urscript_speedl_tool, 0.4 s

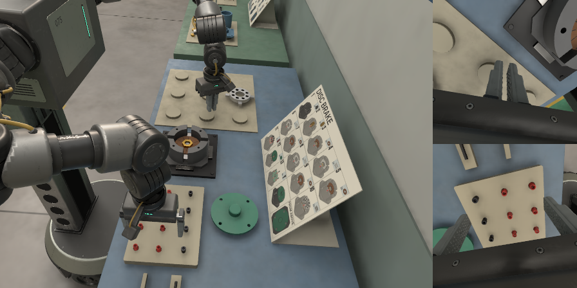R -105 653 366, 1 100 0, -100 1 4, 110. L 24 659 863, 0 100 0, -90 0 -44, 8. Base. Camera 769, 4 70 71, 100 -6 0

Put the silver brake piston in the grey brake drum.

speedl(in_tool([0.000, 0.000, 0.000, 0.00, 0.00, 0.00]), a=5) # right
rq_move(0) # right
speedl(in_tool([-0.132, -0.200, 0.001, 0.02, 0.00, 0.06]), a=5) # left
rq_move(234) # left
set_base([0.000, 0.000, 0.000])
